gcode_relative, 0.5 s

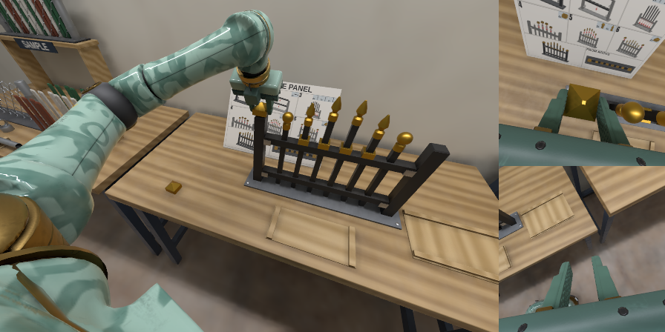R 408 -463 394, 50 0 -86, 0 -100 0, 28. L 606 310 293, 48 13 -87, 26 -97 0, 39. Base. Head 35 44. Camera 179 47 552, 59 42 -69, 58 -82 0

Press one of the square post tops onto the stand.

T2 G91 G1 X0.4 Y-1.1 Z-11.5 A0.0 B0.0 C0.0 S29.2
